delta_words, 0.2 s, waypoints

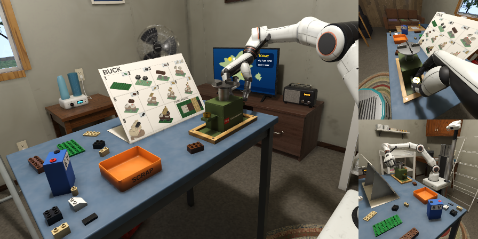R 219 300 935, 3 87 -49, -100 0 -7, 10, tips 22 45 177, 22 87 178, 10 64 89, -14 61 80, -31 59 72. Base. Camera 398, -3 37 93, 100 9 0

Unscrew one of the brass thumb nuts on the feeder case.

R right 0 cw 2 close 1m500500500r500500500l501499500 B500500500
